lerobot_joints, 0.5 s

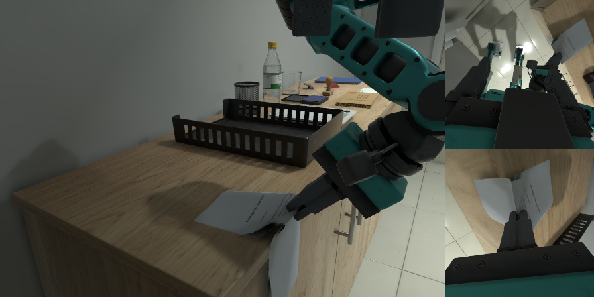R joints 74 38 -122 129 -152 105 58, 352 -238 761, 50 -49 -72, 51 -50 70, 4. L joints 94 0 -77 83 92 -103 84, 403 -76 993, 0 0 -100, 0 -100 0, 94. Torso joints 142. Camera 521 124 987, -17 -93 -34, -98 19 -3
{"right_j1.pos": 74.4, "right_j2.pos": 38.4, "right_j3.pos": -122.0, "right_j4.pos": 128.6, "right_j5.pos": -152.0, "right_j6.pos": 105.4, "right_j7.pos": 57.6, "right_grip.pos": 4, "left_j1.pos": 93.6, "left_j2.pos": 0.0, "left_j3.pos": -77.1, "left_j4.pos": 83.3, "left_j5.pos": 92.1, "left_j6.pos": -103.2, "left_j7.pos": 84.1, "left_grip.pos": 100, "t1.pos": 142.2}

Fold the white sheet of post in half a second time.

{"right_j1.pos": 93.1, "right_j2.pos": 49.8, "right_j3.pos": -112.2, "right_j4.pos": 138.9, "right_j5.pos": -126.5, "right_j6.pos": 99.6, "right_j7.pos": 46.2, "right_grip.pos": 6, "left_j1.pos": 93.7, "left_j2.pos": 0.0, "left_j3.pos": -77.0, "left_j4.pos": 83.3, "left_j5.pos": 92.2, "left_j6.pos": -103.3, "left_j7.pos": 84.0, "left_grip.pos": 100, "t1.pos": 141.0}
